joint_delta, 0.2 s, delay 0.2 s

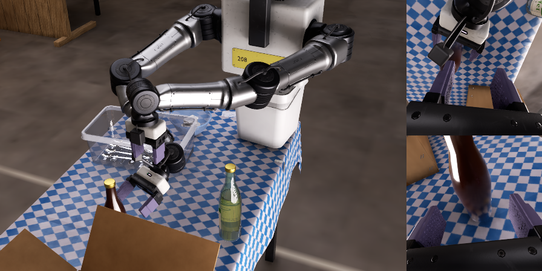R joints 78 20 -109 82 10 -73 110, 691 -121 140, 88 -24 -41, -27 -96 0, 94. L joints 87 -13 -67 33 -112 100 -137, 655 -76 299, 0 0 -100, 0 100 0, 54. Torso joints 317. Base. Camera 1542 601 1058, -73 -42 -54, -48 88 -3

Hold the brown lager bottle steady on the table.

R479455495332503620490489 L499500500502500500501500
